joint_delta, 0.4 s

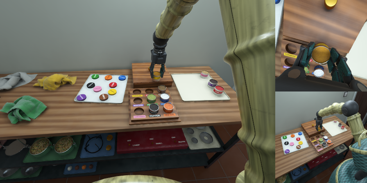R joints 141 -9 4 90 5 -51 -1, 813 -108 946, 0 -1 -100, 9 -100 1, 51. Torso joints 526. Base. Head 1 41. Camera 134 2 1383, 75 2 -66, 2 -100 0

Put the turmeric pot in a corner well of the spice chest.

R532459561549507526565490 B500500500
